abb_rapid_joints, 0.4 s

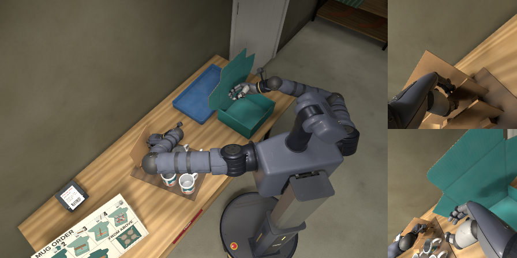R joints 64 28 -67 106 69 -47 97, 498 111 315, -32 88 -36, 91 17 -38, 24, tips 15 27 124, 24 66 125, 6 66 125, -10 40 66, -22 40 59. L joints 63 80 -100 105 23 -78 105, 418 572 82, -11 31 -94, -53 -82 -21, 9, tips 15 -35 124, 24 -59 125, 6 -59 125, -10 -40 66, -22 -39 59. Torso joints 761. Base. Camera -395 408 1451, 54 -5 -84, -17 -98 -6
T_ROB_R: MoveAbsJ [63.7,27.7,-66.5,105.9,69.0,-46.7,97.1], vmax, fine, tool0;
T_ROB_R: g_MoveTo 24.2;
T_ROB_R: Set_thumb [14.6,27.1,124.1];
T_ROB_R: Set_index [24.0,66.2,124.9];
T_ROB_R: Set_middle [5.9,66.4,125.4];
T_ROB_R: Set_ring [-10.1,40.4,66.4];
T_ROB_R: Set_little [-21.6,39.5,59.1];
T_ROB_L: MoveAbsJ [63.1,79.6,-99.6,104.8,23.2,-78.5,104.6], vmax, fine, tool0;
T_ROB_L: g_MoveTo 9.4;
T_ROB_L: Set_thumb [14.7,-34.9,124.2];
T_ROB_L: Set_index [24.1,-59.4,125.1];
T_ROB_L: Set_middle [6.1,-59.3,125.1];
T_ROB_L: Set_ring [-10.1,-40.4,65.8];
T_ROB_L: Set_little [-21.7,-39.4,59.2];
Set_torso [760.8];
Set_base [0.0,0.0,0.0];

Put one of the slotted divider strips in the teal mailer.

T_ROB_R: g_MoveTo 24.4;
T_ROB_R: Set_thumb [14.7,26.9,124.2];
T_ROB_R: Set_index [24.0,66.3,124.9];
T_ROB_R: Set_middle [5.9,66.5,125.4];
T_ROB_R: Set_ring [-10.1,40.4,66.6];
T_ROB_R: Set_little [-20.9,39.3,58.4];
T_ROB_L: g_MoveTo 0.0;
T_ROB_L: Set_thumb [14.8,-40.9,124.3];
T_ROB_L: Set_index [24.1,-53.4,125.1];
T_ROB_L: Set_middle [6.1,-51.4,125.2];
T_ROB_L: Set_little [-21.4,-39.4,59.3];
